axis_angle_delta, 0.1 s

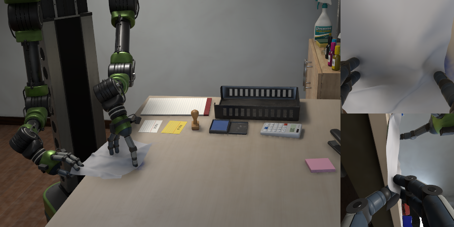R 619 -272 5, 84 54 0, 0 0 100, 0, tips 0 -5 145, 12 3 147, -12 3 147. L 661 -114 15, 0 -1 -100, 99 11 0, 114, tips 0 66 145, 12 -65 147, -12 -65 146. Camera 1963 -700 714, -80 48 -36, 53 84 -6

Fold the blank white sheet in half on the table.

right position: 2.2 -0.8 0.1; rotation: -0.05 0.04 1.00 7.5; thumb: 0.0 1.5 -0.8; index: 0.0 -1.3 -0.7; middle: 0.0 -1.3 -0.6
left position: -0.4 -0.3 -0.3; rotation: 0.03 0.06 1.00 9.0; gripper: 11.3; thumb: 0.0 -0.1 0.0; index: 0.0 0.2 0.1; middle: 0.0 0.0 0.0
